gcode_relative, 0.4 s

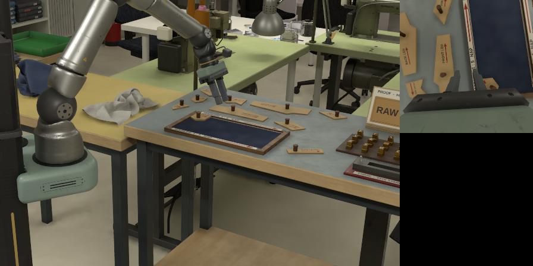R 600 4 68, 22 -35 -91, -87 -50 -2, 30. Base. Camera -418 -1799 768, 43 82 -37, 89 -45 2

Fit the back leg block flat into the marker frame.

G91 G1 X113.2 Y-10.6 Z-1.1 A-1.9 B-0.5 C26.7 S30.3
